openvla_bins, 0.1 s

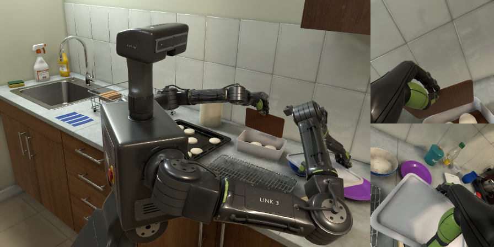R 421 139 970, -2 92 39, 95 -11 30, 96, tips 16 -26 115, 22 120 115, 4 120 117, -12 120 114, -28 112 97. L 349 -51 1368, 45 69 57, -47 72 -51, 0, tips 15 -38 124, 23 -51 125, 6 -52 124, -10 -42 56, -22 -41 51. Base. Camera 1575, 3 -92 -40

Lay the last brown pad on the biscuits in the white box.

128 128 128 128 128 128 255 128 128 128 128 128 128 128 128 128 128 128 128 128 128 128 128 129 129 128 128 128 0 128 128 128 128 128 128 128 128 128 128 128 128 128 128 128 128 128 128
